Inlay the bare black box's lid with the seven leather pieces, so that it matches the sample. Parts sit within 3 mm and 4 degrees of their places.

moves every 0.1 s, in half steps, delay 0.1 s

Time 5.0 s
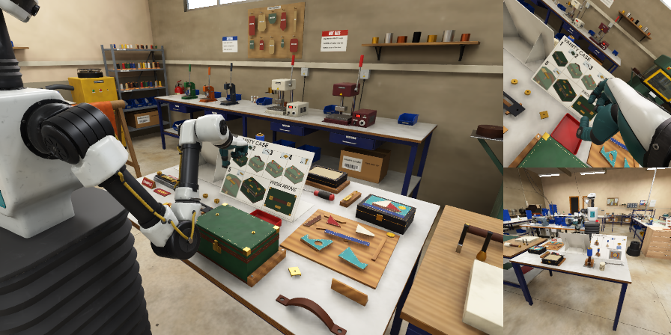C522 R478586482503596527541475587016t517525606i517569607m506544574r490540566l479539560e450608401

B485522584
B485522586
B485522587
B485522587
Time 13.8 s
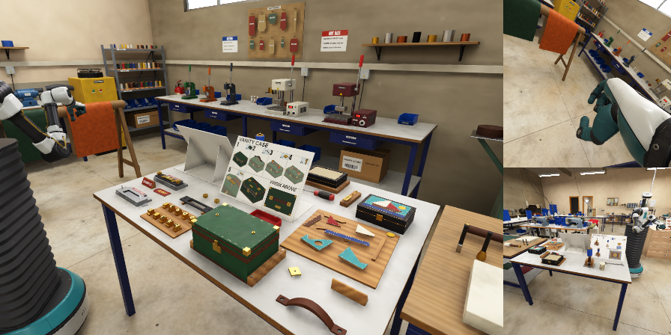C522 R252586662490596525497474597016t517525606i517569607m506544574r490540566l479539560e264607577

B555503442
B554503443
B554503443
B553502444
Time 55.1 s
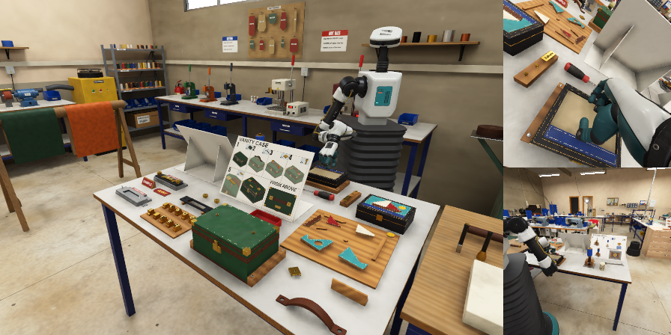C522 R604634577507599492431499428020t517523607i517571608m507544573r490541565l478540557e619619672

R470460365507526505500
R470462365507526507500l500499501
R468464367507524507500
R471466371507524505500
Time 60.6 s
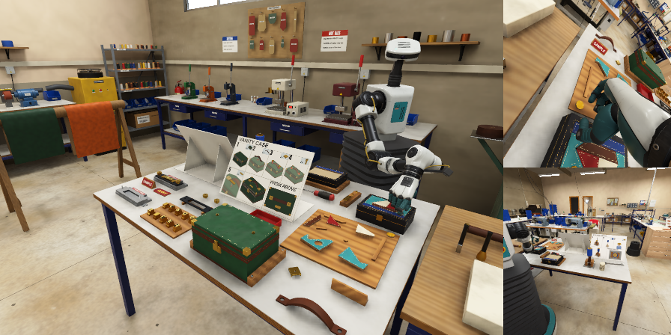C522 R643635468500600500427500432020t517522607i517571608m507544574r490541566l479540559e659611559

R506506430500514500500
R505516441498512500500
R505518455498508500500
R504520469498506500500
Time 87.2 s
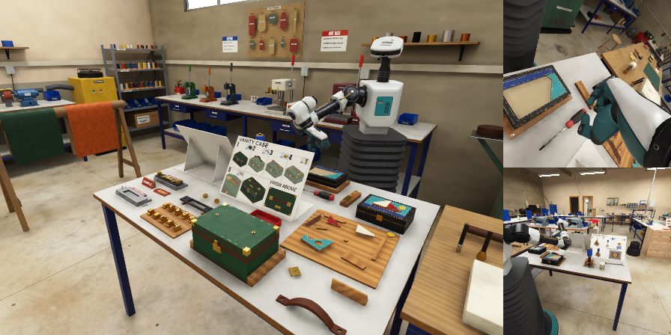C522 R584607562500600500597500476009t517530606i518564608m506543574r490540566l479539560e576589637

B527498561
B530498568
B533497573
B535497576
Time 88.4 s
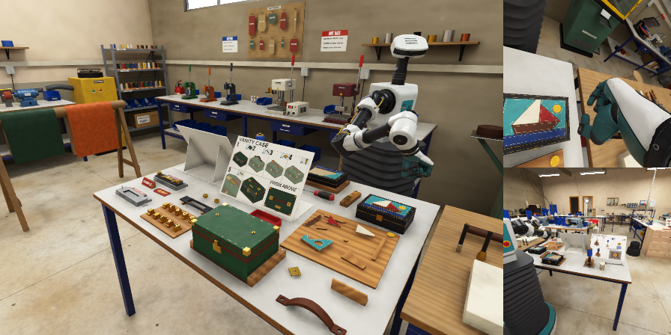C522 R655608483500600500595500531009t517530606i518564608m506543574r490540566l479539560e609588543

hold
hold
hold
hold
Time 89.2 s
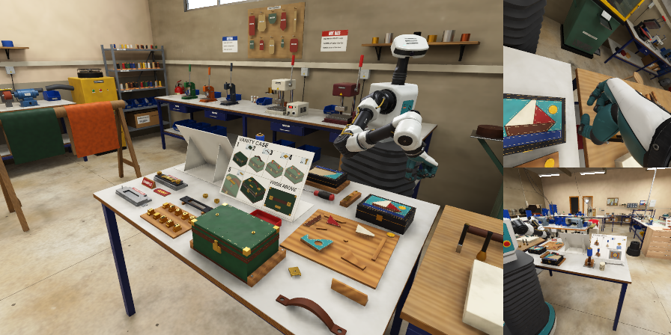C522 R655608484500600500595500531009t517530606i518564608m506543574r490540566l479539560e610589542

R501500504
R502510502e498512500
R502526502e496526499
R502542502e494540499
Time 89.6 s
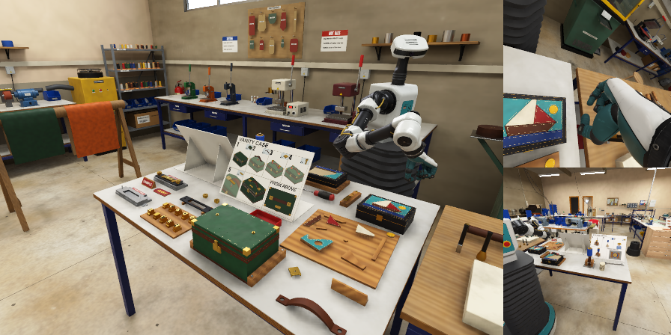C522 R655610484500600500595500531009t517530606i518564608m506543574r490540566l479539560e610589542

R500552502e490544499
R500556502e490546501
R501552504500500500500e490544499
R501544504e490540497
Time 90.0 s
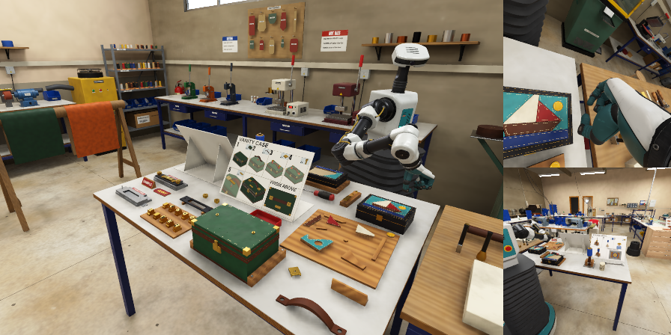C522 R655621483500600500595500531009t517530606i518564608m506543574r490540566l479539560e608598543

R501542504e488538498
R502544502500500500500e488538498
R500546502e486536500
R501544504e486532500
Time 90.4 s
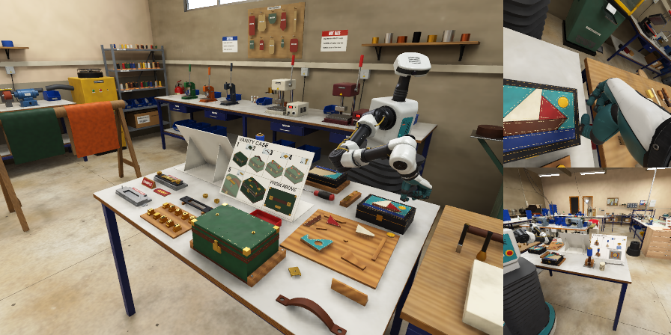C522 R655632484499600500595501531009t517530606i518564608m506543574r490540566l479539560e605608542

R501538504e484526500
R501530504e484522498
R500520502e484514498
R500506502e488504498
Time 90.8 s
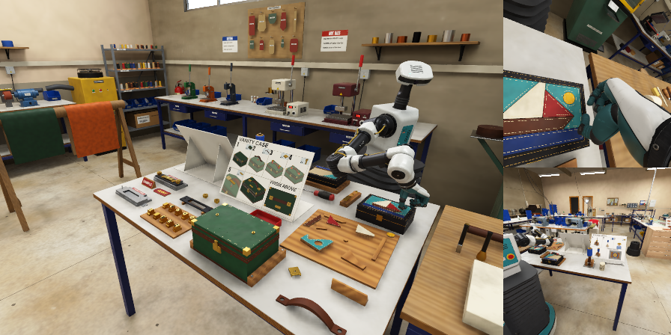C522 R655639484499600500595501531009t517530606i518564608m506543574r490540566l479539560e603612542

R500494502498500498500
R501494504
R501498504500500500500
hold
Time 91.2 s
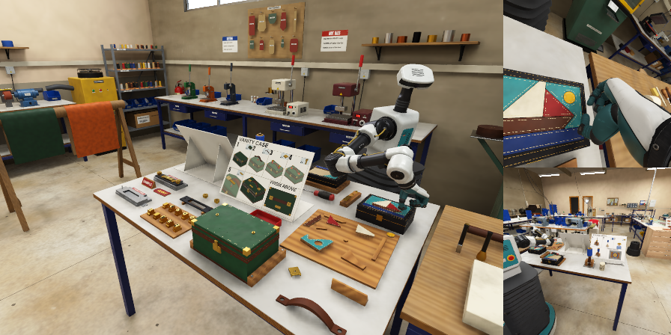C522 R655639484500600500595500531009t517530606i518564608m506543574r490540566l479539560e601612542

R502500502
R500486500500502500500
R495460493500508500500
R484436472500522500500
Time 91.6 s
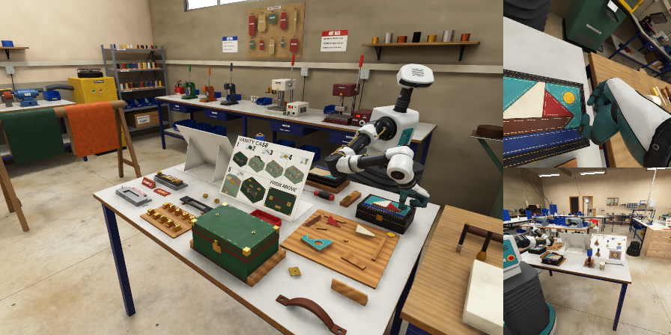C522 R655638483500600500595500530009t517530606i518564608m506543574r490540566l479539560e601612542

R470428444500542500500
R456436424500558500500
R451450416500566500500
R447464417500568500500
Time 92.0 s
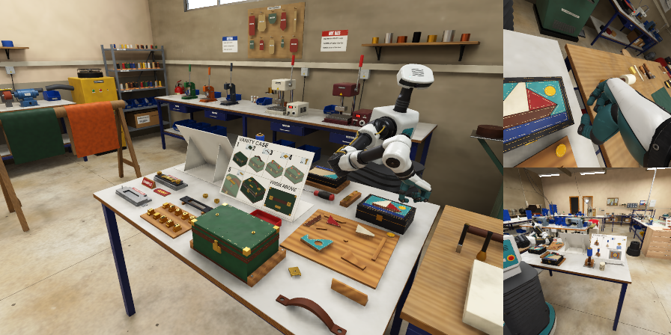C522 R647624469500600500600500494009t517530606i518564608m506543574r490540566l479539560e605609537

R446474421498568502500
R443482428498568502500
R440488432498568502500
R434492437498570500500
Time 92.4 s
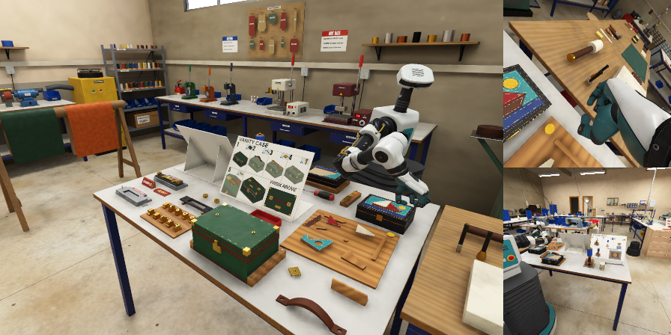C522 R635620454500600501587500450009t517530606i518564608m506543574r490540566l479539560e609609533

R431494443498570502500
R426498452498568502500
R423502461498568502500
R419504471498568502500
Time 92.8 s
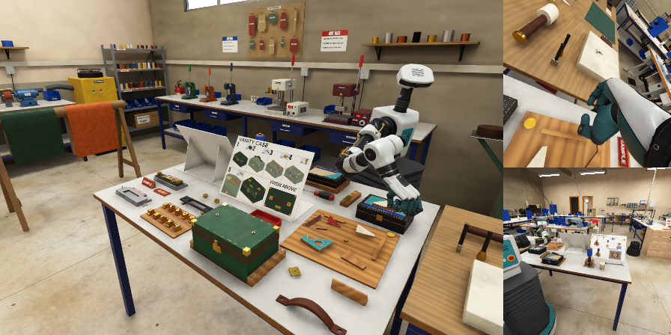C522 R621620443501600501555501416009t517530606i518564608m506543574r490540566l479539560e609609533

R414506478498570502500
R409508487498570502500
R406512494498568502500
R403514502498568502500
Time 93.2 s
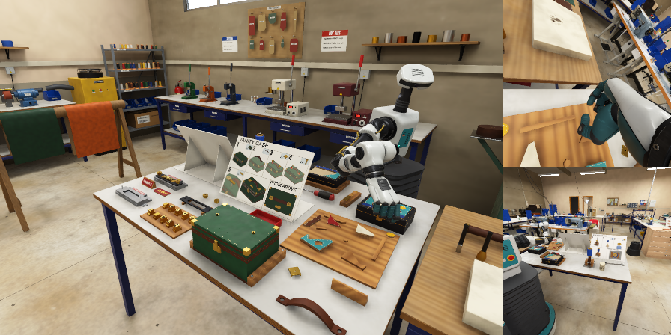C522 R606622440501600501516501401009t517530606i518564608m506543574r490540566l479539560e607608535

R400518509500568502500
R395522517500568502500
R392526522500568500500
R389530528498568502500
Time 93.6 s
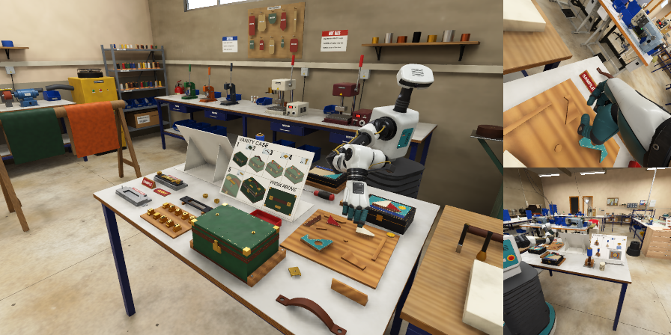C522 R583627441501600501465501406009t517530606i518564608m506543574r490540566l479539560e601606540

R388538533498568502500
R394546534500564502500
R404556532500558500500
R431560526500544500500
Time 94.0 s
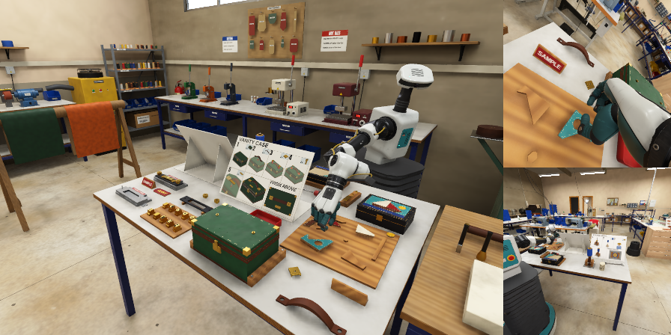C522 R561637447501600500428501431009t517530606i518564608m506543574r490540566l479539560e601608540

R460552520500526502500
R484536513500512502500
R495516509
hold
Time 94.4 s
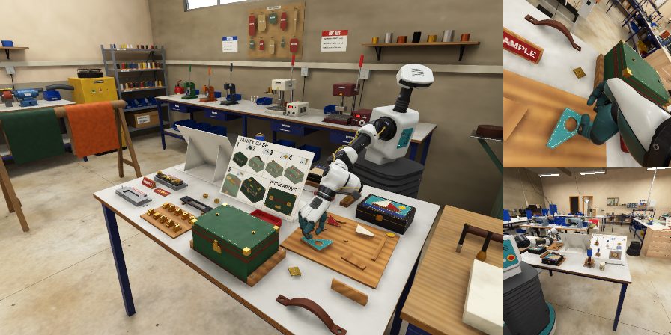C522 R555645449500600500420500440009t517530606i518564608m506543574r490540566l479539560e603610540

hold
R503496506
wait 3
R505494507
hold
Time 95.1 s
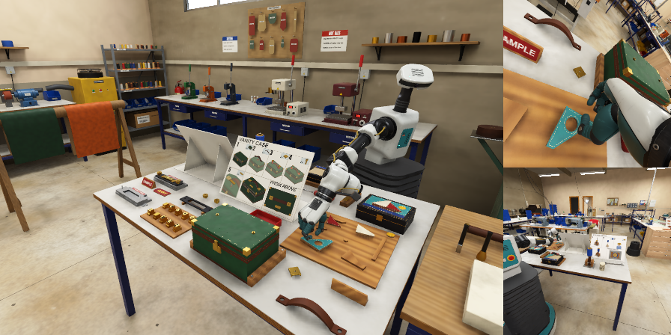C522 R555645449500600500420500440009t517530606i518564608m506543574r490540566l479539560e603611540

hold
hold
R505512505
R509528505
R509538505
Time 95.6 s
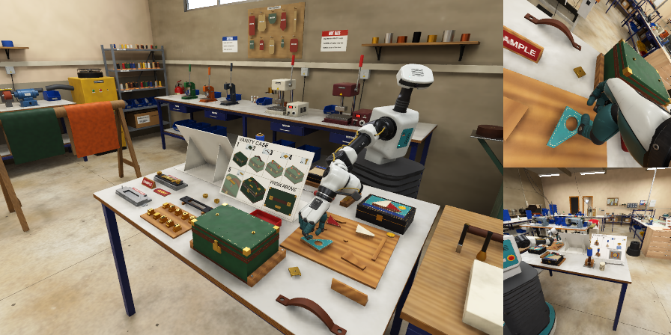C522 R556647449500600500420500440009t517530606i518564608m506543574r490540566l479539560e602612541

R507536503498502500500
R503528506
R503518506
R503506506500500500500
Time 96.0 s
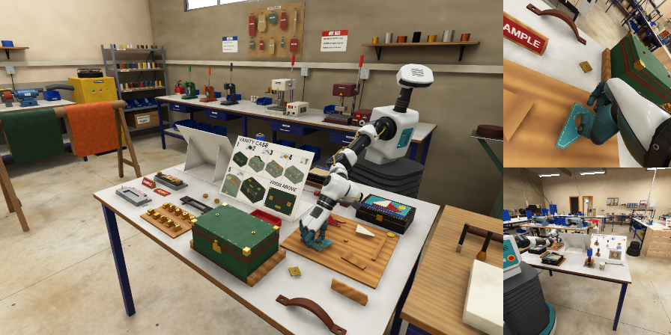C522 R557653449500600500420500441009t517530606i518564608m506543574r490540566l479539560e603614541

hold
hold
R501494506t500505500i501495500
hold
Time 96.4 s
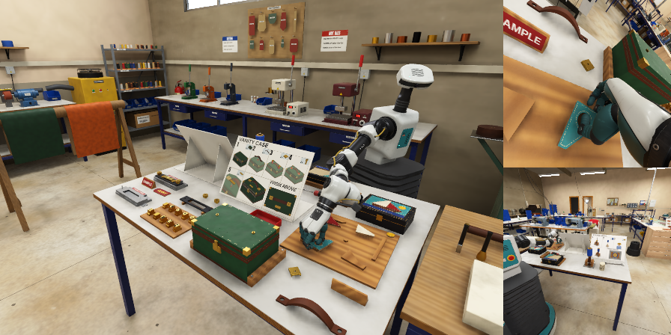C522 R557655449500600500420500440009t517530606i518564608m506543574r490540566l479539560e603615541

Ri501495500
Ri500495500
Rt500497499i500499499
Rt500500498i500497498m500500499r500500499l500500499
Rt501504497i501496497m500500497r500500497l500500497
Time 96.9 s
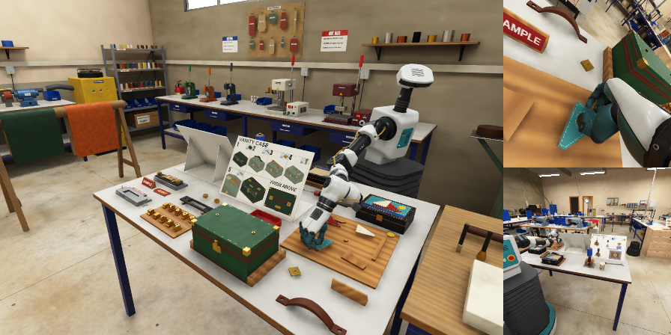C522 R557655449500600500420500441003t517533607i518558608m506543574r490540566l479539560e603615541

Rt501505498i501495498
Rm500500497r500500497l501500497
R501490506t500505498i501494497m500500497r500500497
R501482506m500500497l501501498
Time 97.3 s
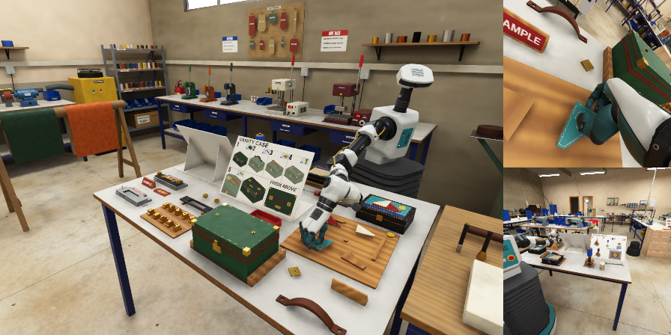C522 R557655449500600500420500440002t518533606i519558608m506543570r490540562l479539556e603615541

R503464506m500500497r500500497l500500498
R503450506i501494497m500500497l500500498
R503438506m500500497r500501497l500500498
R501434506t500506497m500500497l500501498
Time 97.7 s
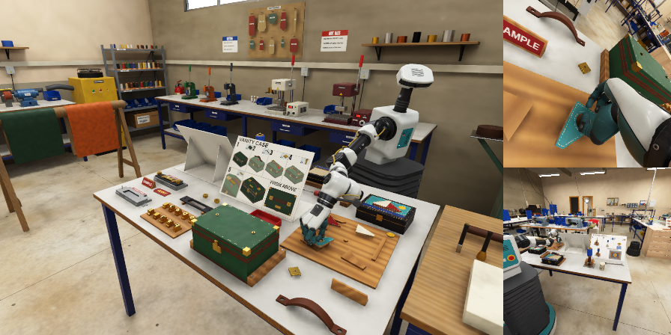C522 R557648449500600500420500441002t518533607i518558608m506543566r490540559l479540553e602612541

R501440506r500501498
R503456506
R503476506m500501499r500501499l500501499
hold
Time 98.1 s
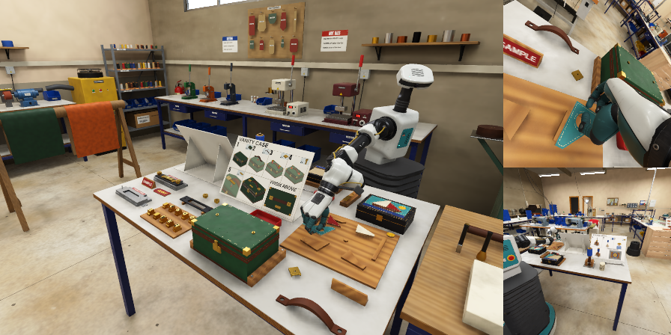C522 R557638449500600500420500440002t518533607i518558608m506544564r490541557l478541552e603609539

hold
Rm500501499r499501499
hold
R503482508
R507460507500498500500
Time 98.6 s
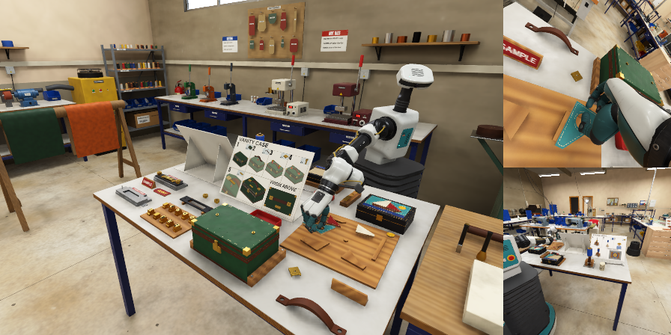C522 R557638449500600500420500441003t518533607i518558608m506545562r490542556l478541551e603609539

R521430503500492500500
R546404499500482500500
R578402497500470500500
R604420495500458500500
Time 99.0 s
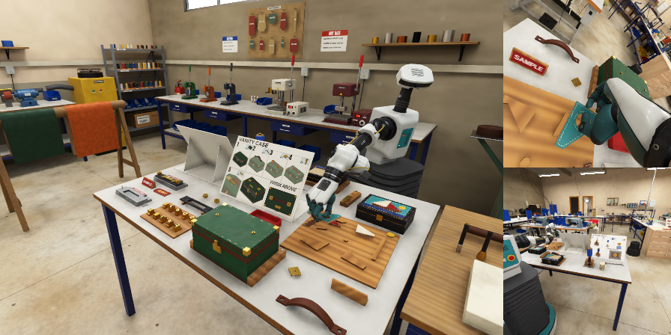C522 R565622447500600500427500432003t518533607i518558608m506545562r489542556l478541551e603605537

R622454492500452500500
R632482489500448500500
R634514488500446498500
R628540487500448498500
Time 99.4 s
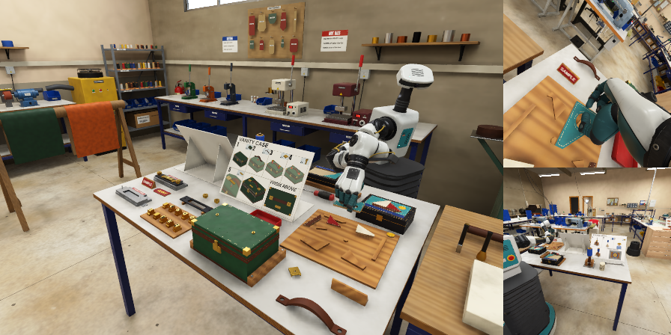C522 R590617445499600500454499411003t518533607i518558608m506545562r489542556l478541551e601606539

R608562490500456498500
R586578493500466498500
R556578498502478498500
R530564500500488498500
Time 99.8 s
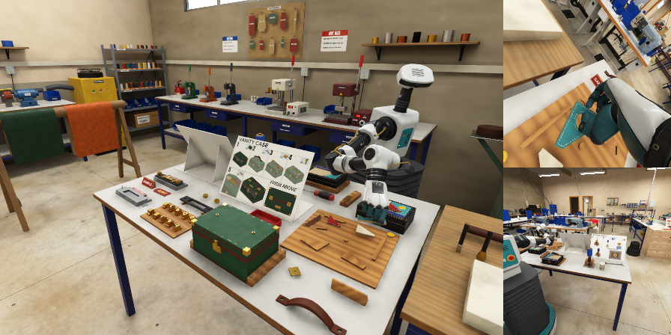C522 R607631443499600500477500403003t518533607i518558608m506545562r489542556l478541551e601611542

R510536501500496498500
R503514504
hold
hold
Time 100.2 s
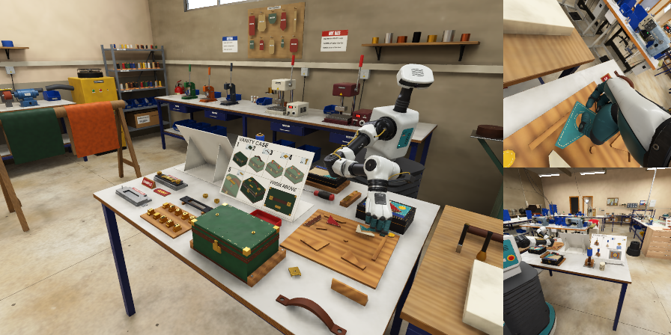C522 R609637443500600500479500402003t518533607i518558608m506545562r489542556l478541551e600613543

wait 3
R498496502
hold
R500496502
hold
